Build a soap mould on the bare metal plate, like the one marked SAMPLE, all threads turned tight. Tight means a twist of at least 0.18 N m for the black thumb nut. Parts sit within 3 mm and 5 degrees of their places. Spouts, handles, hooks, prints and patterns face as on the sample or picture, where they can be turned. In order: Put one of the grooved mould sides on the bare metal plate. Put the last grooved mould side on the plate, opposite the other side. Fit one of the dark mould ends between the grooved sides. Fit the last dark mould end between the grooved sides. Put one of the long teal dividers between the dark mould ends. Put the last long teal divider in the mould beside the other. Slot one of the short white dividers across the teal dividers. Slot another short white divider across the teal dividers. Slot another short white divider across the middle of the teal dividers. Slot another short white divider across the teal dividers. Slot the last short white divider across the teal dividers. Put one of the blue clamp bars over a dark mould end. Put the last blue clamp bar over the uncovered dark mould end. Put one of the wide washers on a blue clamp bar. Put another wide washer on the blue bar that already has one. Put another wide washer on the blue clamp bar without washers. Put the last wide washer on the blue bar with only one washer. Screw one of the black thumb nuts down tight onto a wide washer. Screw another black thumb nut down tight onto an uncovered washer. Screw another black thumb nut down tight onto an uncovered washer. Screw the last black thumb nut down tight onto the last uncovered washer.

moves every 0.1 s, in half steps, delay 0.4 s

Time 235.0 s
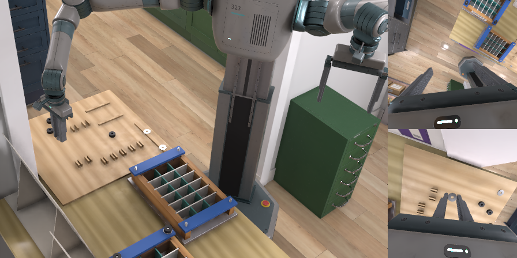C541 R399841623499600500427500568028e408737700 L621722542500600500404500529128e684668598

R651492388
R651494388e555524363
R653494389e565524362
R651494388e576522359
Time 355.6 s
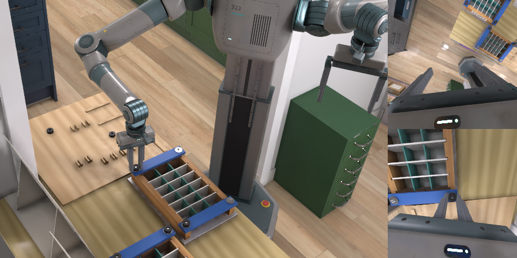C541 R470848596500600500409500459025e424765666 L621722542500600500404500529128e685668598

hold
hold
hold
hold
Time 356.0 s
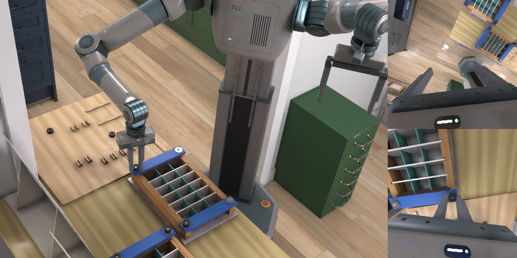C541 R470848596500600500405500467024e425766667 L621722542500600500404500529128e685668598

hold
R501498503500504500511
hold
hold
hold
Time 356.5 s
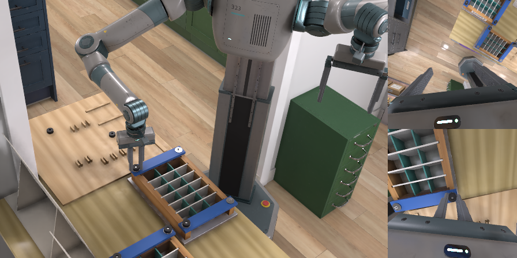C541 R470848596500600500404500471024e425766667 L621722542500600500404500529128e685668598

R497490505
R495474513
R483460538500498500500
R465454577500494500500
R447460617500492500500
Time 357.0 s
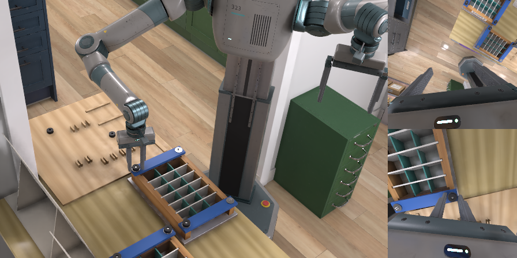C541 R470848596500600500404500473035e425766667 L621722542500600500404500529128e685668598

R432470648500490500500e439438636
R425484664500488500500e443430652
R422498670500486500500
R424516671501486498500
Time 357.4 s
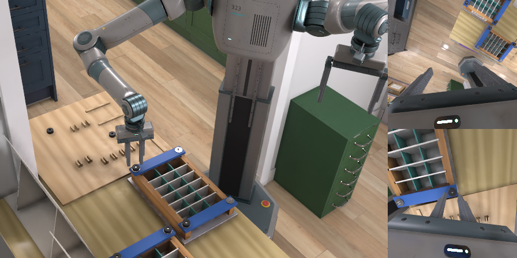C541 R468843600500600500404500472035e421763671 L621722542500600500404500529128e685668598

R426530667501486498500
R429546660502488501500
R433560650502488501500
R446570623500490500500
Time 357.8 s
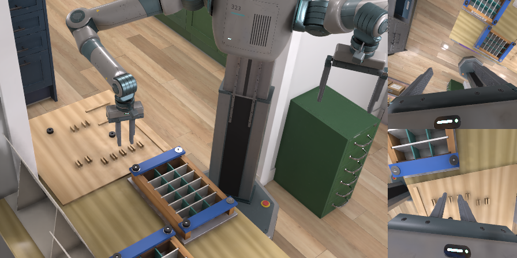C541 R457840624500600499406499466035e412753695 L621721542500600500404500529128e685668598

R464572583500492500500
R481558545
R494536519
hold
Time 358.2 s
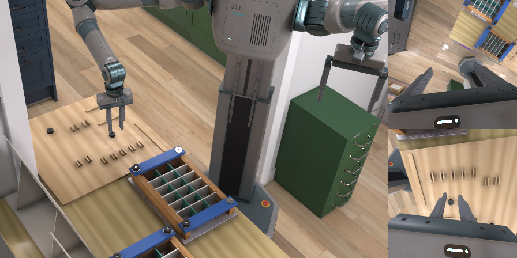C541 R445847650500600500409500459035e409741717 L621722542500600500404500529128e685668598

hold
hold
R501498503
R501500503
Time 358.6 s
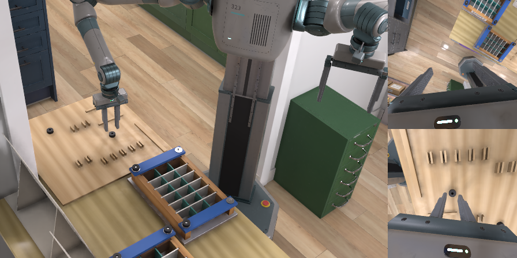C541 R440857660500600500410500456035e410740723 L621722542500600500404500529128e684668598

R502514501
R502528501
R503538502
R503536502
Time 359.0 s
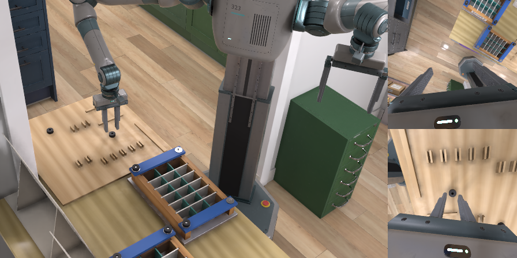C541 R440857661500600500410500456035e410740723 L621722542500600500404500529128e684668598

R502524501500500500500
R502512501
R501504503
hold
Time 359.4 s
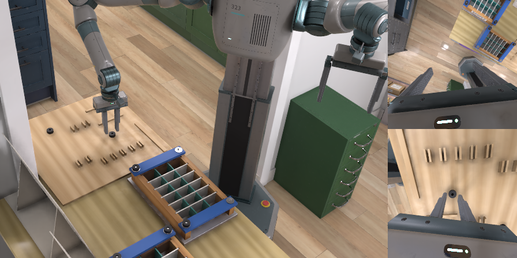C541 R440861661500600500410500456035e410742722 L621722542500600500404500529128e684668598

hold
R502498501500500500464
hold
hold
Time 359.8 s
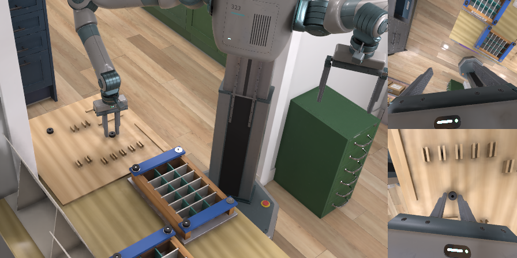C541 R440864661500600500410500456035e410744721 L621722542500600500404500529128e685668598

hold
hold
hold
R502482501
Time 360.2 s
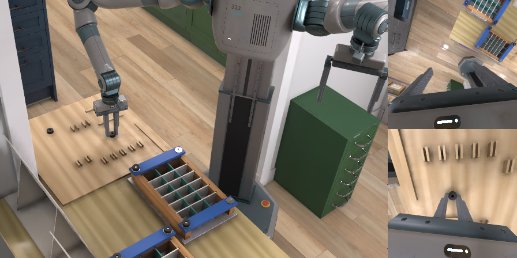C541 R440864661500600500410500456025e410744721 L621722542500600500404500529128e685668598

R502460501500498500500
R507424495500486500500
R520394486500470500500
R550384461500450500500
R580392437500436500500
R608420412500426500500e500546408
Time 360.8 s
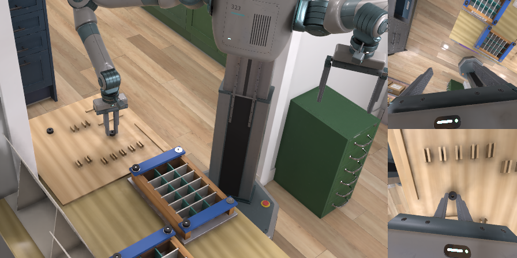C541 R440861661500600500410500455025e410743721 L621722542500600500404500529128e685668598

R624448396500422500500e506574372
R631468388500422500500
R634478386500422500500
R634484386500422500500
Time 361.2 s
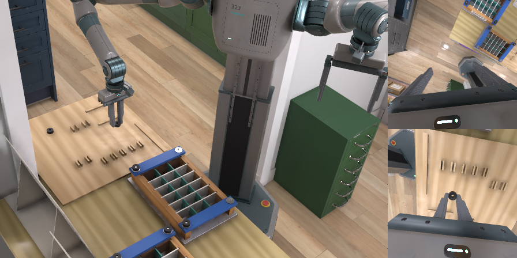C541 R448844654500600500425500434025e409738721 L621721542500600500404500529128e684668598

R637486385500420500500
R638488387500422500500
R639490386498422499500
R637492385497422501500e589532323
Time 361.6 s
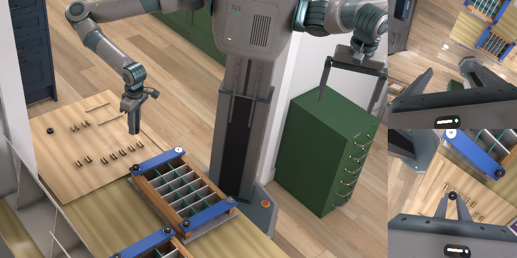C541 R468839636500600500460500409025e411751700 L621722542500600500404500529128e684668598

R637494385497422501500
R637494385498420499500
R636496386498422499500
R636500386498422499500
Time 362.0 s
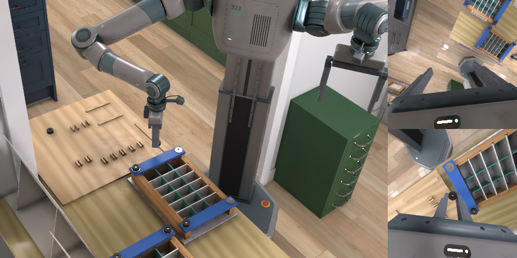C541 R490837618500600501502501400025e421762672 L621722542500600500404500529128e685668598

R636502386498422499500
R636504386498422499500
R634506385498420499500
R634508385498422499500
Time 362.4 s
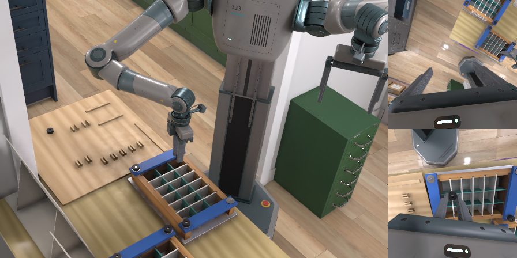C541 R509837601500600501539501408025e437765646 L621722542500600500404500529128e685668598

R631510388497422498500
R620512398497430498500
R605516413496440495500
R574522439497460498500
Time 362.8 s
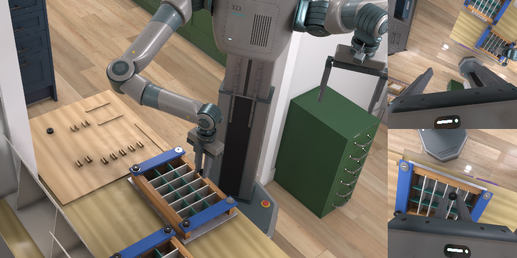C541 R533838581500600501578501437025e457764625 L621722542500600500404500529128e685668598

R545524461497478501500
R519518483
hold
hold
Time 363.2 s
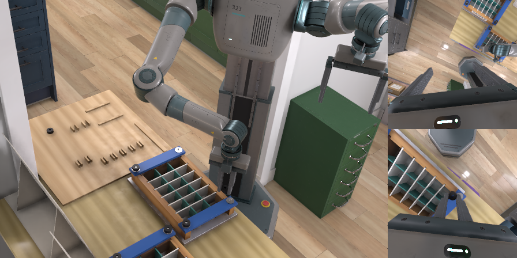C541 R552841564500600501596500471025e480761612 L622722542500600500404500529128e685668598

hold
hold
hold
hold
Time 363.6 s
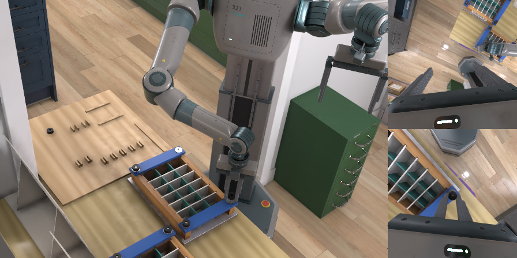C541 R556843561499600500597501477025e488762610 L621722542500600500404500529128e685668598

R498500503
R496500502
hold
hold
hold
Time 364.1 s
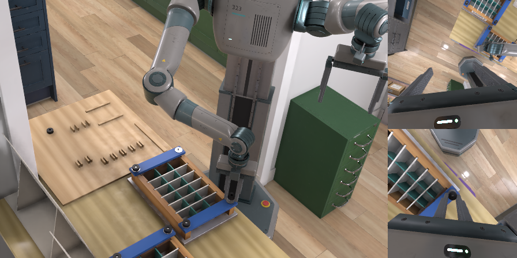C541 R556844561499600500597501477025e488762610 L621722542500600500404500529128e685668598

hold
R500498504499500497500
R501500503500500496500
R498502503
R498504503500500500500
R498506503
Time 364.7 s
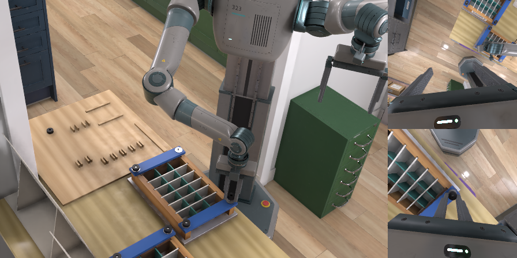C541 R556844561499600500597501476025e488762610 L621722542500600500404500529128e685668598

R499508502
R499510502
R499510502
hold
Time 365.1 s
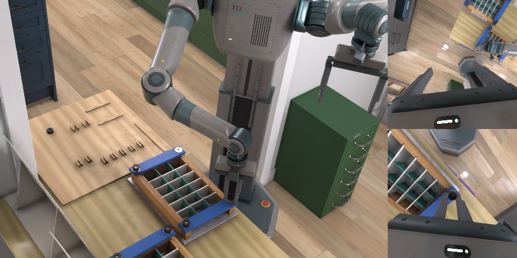C541 R556844561501600500597499476025e487763611 L621722542500600500404500529128e685668598

R498502503
hold
hold
R497498505500548500500
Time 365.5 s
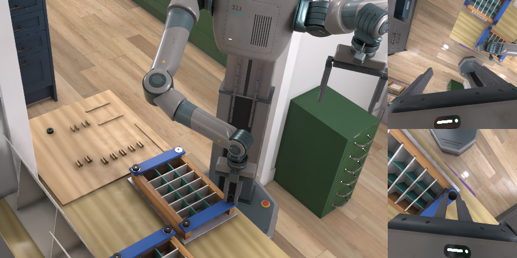C541 R556846561500600500597500476025e488764611 L621722542500600500404500529128e685668598

R494498506500596500500
R493496508500634500500e500526512
R494496510500650500500e501530514
R494496510500654500500e503532515
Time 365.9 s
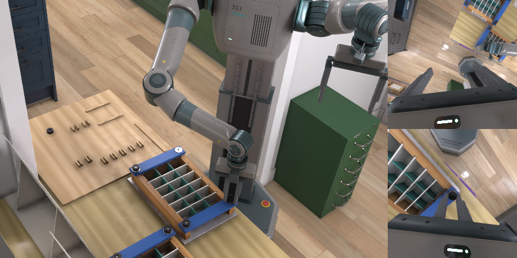C541 R556846561500600500597500476025e488764611 L621722542500600500404500529128e685668598

R496496511500656500500
R498496512500656500500
R500496512500658500500
R500496512500658500500
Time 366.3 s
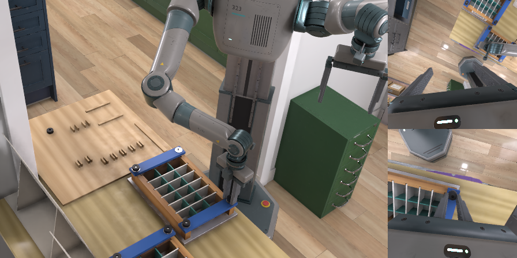C541 R555847561500600500559500420025e488767613 L621722542500600500404500529128e685668598

R503496511500658500500
R504496509500658500500
R506496510500658500500e529542521
R507496508500658500500
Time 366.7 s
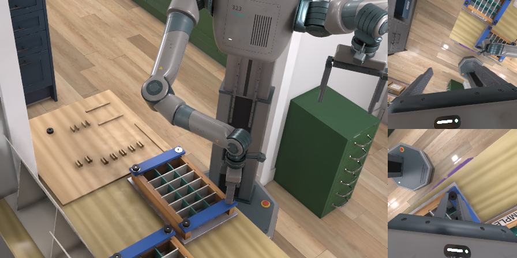C541 R555847562500600500478500402025e488774616 L621722542500600500404500529128e685668598

R508496507500656500500
R507496504500656500500
R508496502500656500500
R506496501500658500500
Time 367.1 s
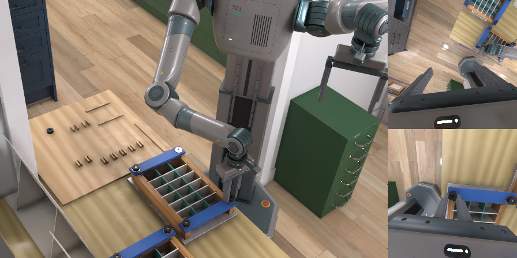C541 R556847564500600500411500454025e491782620 L621722542500600500404500529128e685668598

R505496499500650500500e550536522
R504496500500610500500
hold
R500496504500526500500
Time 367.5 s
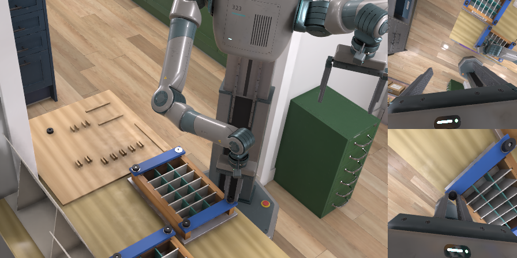C541 R557847564500600500407500537025e497789624 L621722542500600500404500529128e685667598

hold
hold
hold
hold
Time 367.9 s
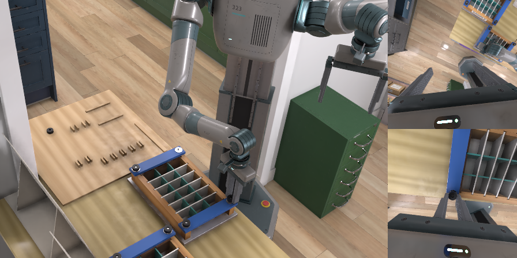C541 R558847563500600500442500581025e503794628 L621722542500600500404500529128e685668598

R497496505500450500510
R496496507500400500500
R492496507500358500500
R491498504500342500500
R492500498500338500500e458444465
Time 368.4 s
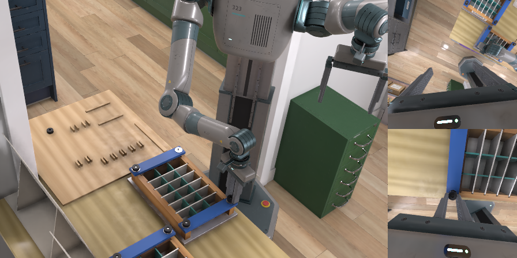C541 R558847563500600500444500583025e504795628 L621722542500600500404500529128e685668598

R493498492500338500500e466440462
R495498493501338498500e471440463
R498498496500338500500
R497498501500338500500
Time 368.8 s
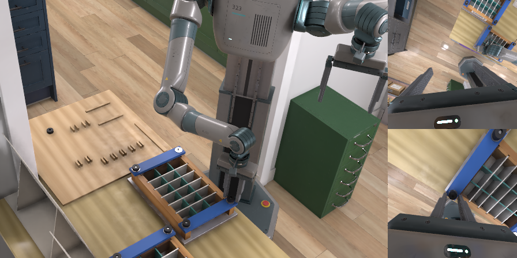C541 R557846564500600500406500535035e498790625 L621722542500600500404500529128e685668598

R498496503500338500500
R498496503500338500500
R498498503500338500500
R498498503500338500500
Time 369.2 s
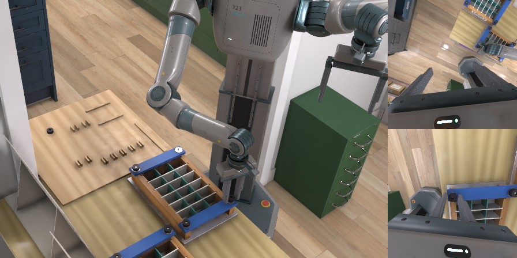C541 R556847562500600500414500449035e493781619 L621722542500600500404500529128e685668598

R498498503500336500500
R499496502500336500500
R499496502500338500500
R499498502500340500500e500458479
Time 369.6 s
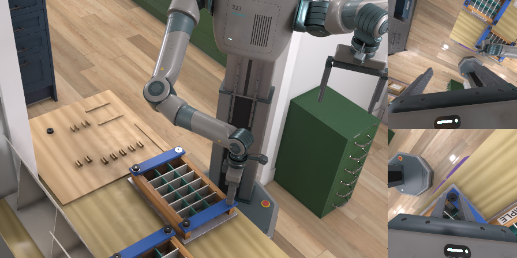C541 R556847562500600499486499401035e490774616 L621722542500600500404500529128e685668598

R499498502500352500500
R498498503500428500500
R498498503500522500485
R500498504501602498500
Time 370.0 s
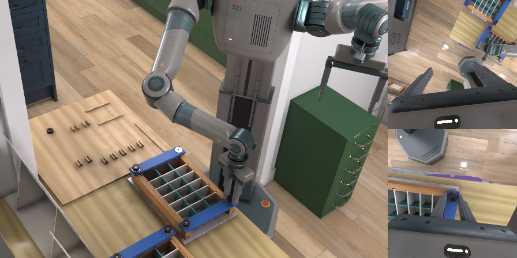C541 R556847562500600500568500427035e488768613 L621722542500600500404500529128e685668598

R498498503500642500500
R498498503500656500500
R498498503500660500500e512536516
R498498503500662500500
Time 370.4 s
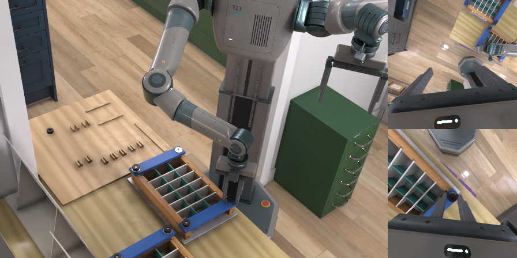C541 R556847562500600500595500469025e488764611 L621722542500600500404500529128e685668598

R498498503500664500500
R498498503500664500500
R498498503500664500500
R498498503500662500500e521542519
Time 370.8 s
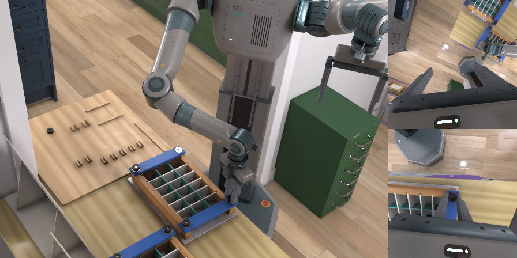C541 R556847562500600500554500416025e488770614 L621722542500600500404500529128e685668598

R498498503500662500500
R498498503500662500500
R498498503500664500500
R498498503500664500500
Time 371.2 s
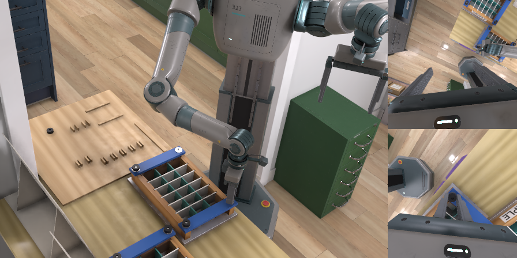C541 R556847562500600500458500409025e491776617 L621722542500600500404500529128e685667598

R500498504500664500500e538542526
R500498504500662500500
R500498504500660500500
R500498504500622500500
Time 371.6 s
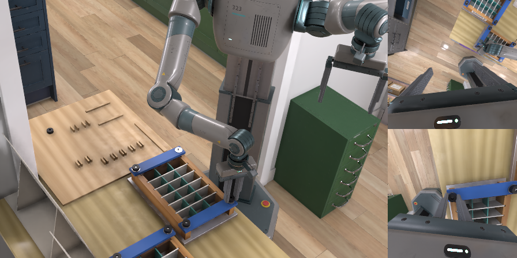C541 R556847562500600500403500475025e494784621 L621722542500600500404500529128e685668598

R498498503500574500500
R498498503500532500500
hold
hold
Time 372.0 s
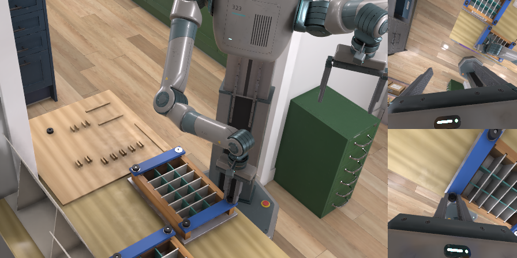C541 R556847562500600500414500551025e500791625 L621722542500600500404500529128e685667598

hold
R500498504500450500510
R500498504500400500500
R499496502500360500500e462454467
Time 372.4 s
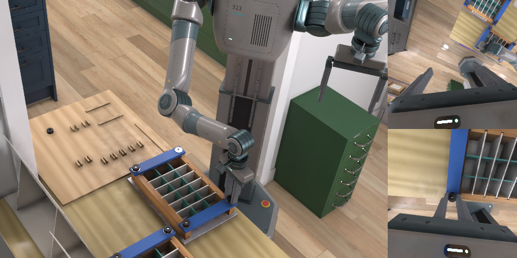C541 R556847562500600500443500582025e503794627 L621722542500600500404500529128e685667598

R497496501500344500500
R499498502500340500500
R498498503501338498500
R500498504501338498500
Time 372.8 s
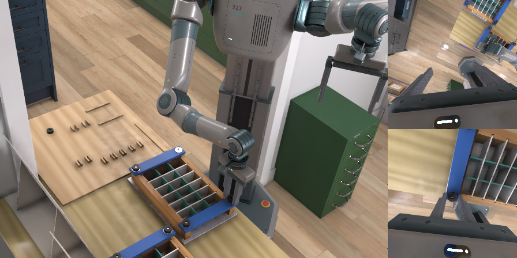C541 R556847562500600500435500576035e501792626 L621722542500600500404500529128e685667598

R498496503501338498500
R498496503500338500500e479448472
R499496502500338500500
R498498503500338500500
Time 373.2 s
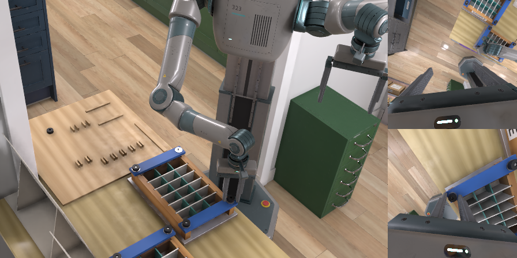C541 R557847562499600500400499491035e495785621 L621722542500600500404500529128e685668598

R498498503500338500500
R498498503500338500500
R498498503500336500500
R499498502501336498500
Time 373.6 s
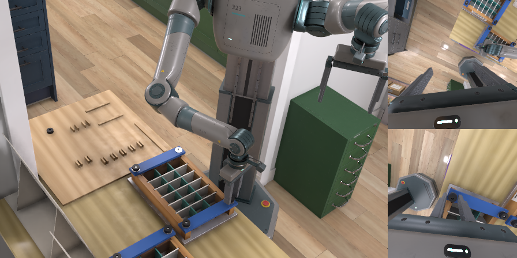C541 R557847562500600500444500417035e491777617 L621722542500600500404500529128e685668598

R499498502501338498500
R498498503500340500500e497458480
R498496503500352500500
R498496503500428500500
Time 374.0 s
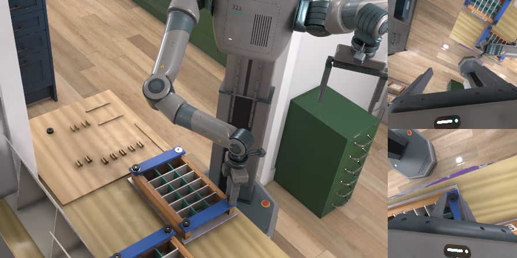C541 R556847562500600500530500405035e489771614 L621722542500600500404500529128e685668598

R499498502500522500483
R499498502500602500500
R498498503500642500500
R498498503500656500500
